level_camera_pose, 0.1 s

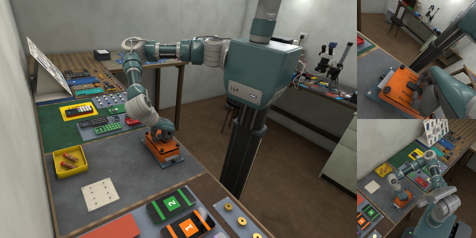R -21 536 697, 2 100 2, 84 -3 54, 4, tips 18 32 107, 19 59 108, 7 45 63, -10 43 56, -22 42 51. Base. Camera 591, 4 52 85, 100 -8 0
R495634424502600502584497554004t500500500i500500500m500500500r500500500l500500500 B500500500

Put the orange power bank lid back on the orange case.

R495635424502600502584497554000t500503498i501494497l501500500
